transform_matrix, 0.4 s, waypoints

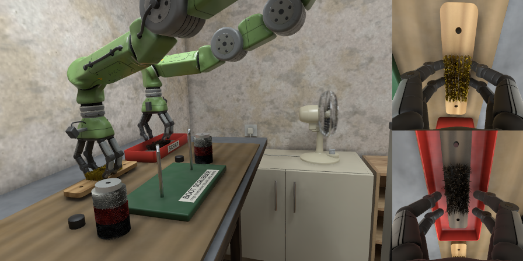R 638 -271 71, 0 1 -100, -100 -1 0, 56, tips 18 -36 146, 18 36 146, -18 36 146, -18 -36 146. L 639 52 44, 0 0 -100, 100 0 0, 41, tips 18 28 145, 18 -29 146, -18 -29 146, -18 28 146. Base. Camera 151 604 267, 34 -92 -18, -94 -34 -6
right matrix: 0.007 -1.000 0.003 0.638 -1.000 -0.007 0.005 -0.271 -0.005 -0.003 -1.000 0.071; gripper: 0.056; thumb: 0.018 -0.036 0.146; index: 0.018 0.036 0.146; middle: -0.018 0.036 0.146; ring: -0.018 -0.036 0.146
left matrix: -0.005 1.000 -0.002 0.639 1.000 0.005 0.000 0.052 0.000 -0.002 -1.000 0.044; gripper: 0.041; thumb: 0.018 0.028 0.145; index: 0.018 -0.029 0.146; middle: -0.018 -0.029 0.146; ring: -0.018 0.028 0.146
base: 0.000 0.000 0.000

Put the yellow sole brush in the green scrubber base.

right matrix: 0.007 -1.000 -0.001 0.607 -1.000 -0.007 0.005 -0.257 -0.005 0.001 -1.000 0.104; gripper: 0.057; thumb: 0.018 -0.036 0.147; ring: -0.018 -0.036 0.147
left matrix: -0.005 1.000 -0.002 0.638 1.000 0.005 0.000 0.052 0.000 -0.002 -1.000 0.058; gripper: 0.026; thumb: 0.018 -0.012 0.125; index: 0.018 0.025 0.112; middle: -0.018 0.026 0.112; ring: -0.018 -0.025 0.112
